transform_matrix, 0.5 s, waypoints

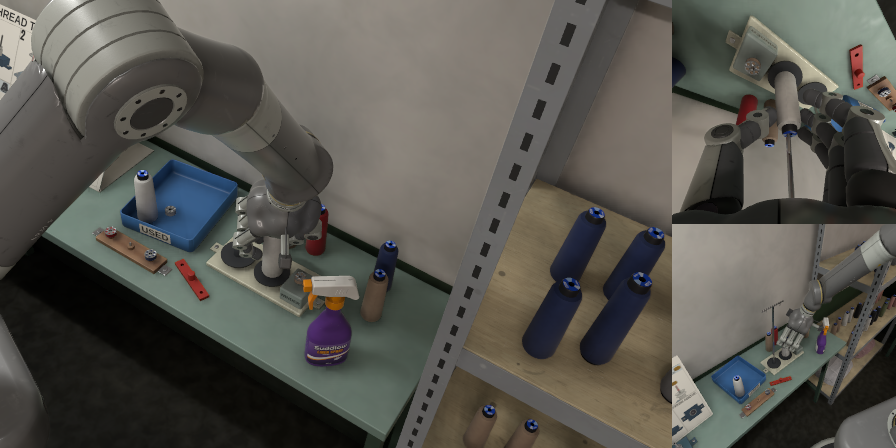R 601 104 809, 18 35 -92, -82 57 5, 28, tips 0 -21 177, 30 33 178, 0 31 181, -30 33 178. Camera 129 -537 1642, 49 52 -70, 79 -60 10
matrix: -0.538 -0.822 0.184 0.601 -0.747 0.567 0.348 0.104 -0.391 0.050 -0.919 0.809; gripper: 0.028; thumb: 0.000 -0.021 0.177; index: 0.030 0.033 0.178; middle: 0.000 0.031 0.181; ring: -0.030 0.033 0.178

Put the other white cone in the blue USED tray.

matrix: -0.534 -0.825 0.186 0.603 -0.750 0.564 0.347 0.103 -0.391 0.046 -0.919 0.880; gripper: 0.013; thumb: 0.000 -0.002 0.169; middle: 0.000 0.020 0.179
